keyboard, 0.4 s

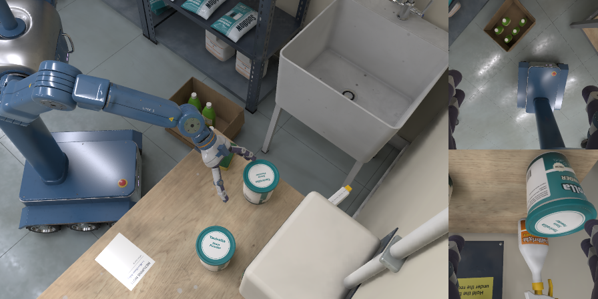R 69 1051 491, 57 76 -31, 50 -2 87, 126, tips 0 -75 145, 12 74 147, -12 73 146. L -148 902 1153, 0 100 0, 7 0 -100, 126, tips 0 75 145, 12 -74 147, -12 -74 147. Camera 1223, 3 88 48, 100 -3 0

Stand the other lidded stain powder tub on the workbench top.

R> d13 f5 w40 k2 q5 l1
